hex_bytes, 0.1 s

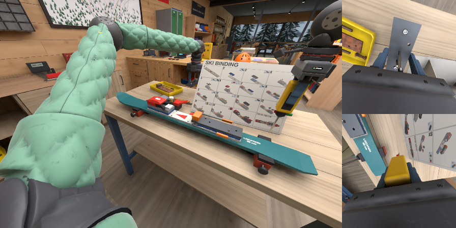R 414 173 362, 0 100 0, 54 0 84, 42. L 164 257 815, 0 100 0, 85 0 -53, 55. Base. Camera 1223, 0 55 83, 100 0 0

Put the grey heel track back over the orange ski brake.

800800800800800800B548018046F7800800800965800800800
